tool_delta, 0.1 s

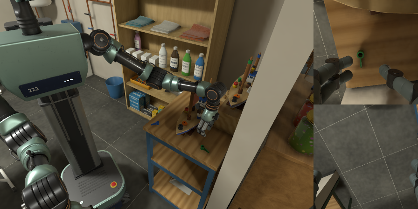R -247 638 195, 0 100 0, 84 0 54, 126, tips 0 -75 146, 12 74 147, -12 74 147. L 245 665 635, -2 100 0, 75 2 66, 38, tips 0 28 146, 12 -27 147, -12 -27 146. Base. Camera 785, 0 62 79, 100 0 0

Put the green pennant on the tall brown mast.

R500500500i500500500m500500500 L494494530501500517501t500500500i500500500 B500500500
